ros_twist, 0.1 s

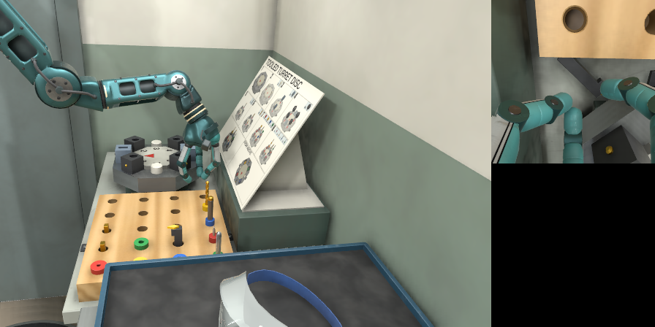R 548 169 919, 0 0 -100, -96 29 0, 23, tips 0 -10 152, 34 19 152, -9 5 153. Base. Camera 636 -767 1387, 3 91 -42, 100 0 6

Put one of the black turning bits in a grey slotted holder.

twist: {linear: {x: 0.003, y: -0.004, z: -0.036}, angular: {x: 0.00, y: 0.00, z: 0.00}}
gripper: {position: 0.022}
thumb: {thumb_x: 0.000, thumb_y: 0.000, thumb_z: 0.000}
index: {index_x: 0.000, index_y: 0.000, index_z: 0.000}
middle: {middle_x: 0.000, middle_y: 0.000, middle_z: 0.000}
cmd_vel: {linear: {x: 0.000, y: 0.000}, angular: {z: 0.00}}
